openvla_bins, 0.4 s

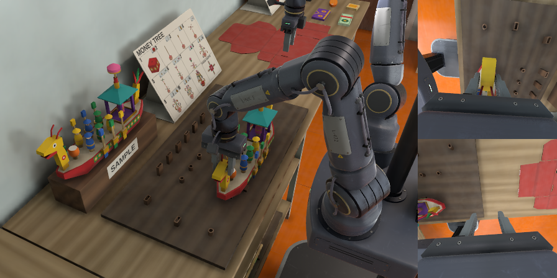R 292 -346 1519, -1 76 66, 44 -58 68, 48. L 40 80 1150, 0 76 65, -90 -28 33, 34. Base. Camera 1746, 0 -76 -65

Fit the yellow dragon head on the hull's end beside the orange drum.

128 128 128 128 128 128 111 128 121 122 128 128 128 82 128 128 128
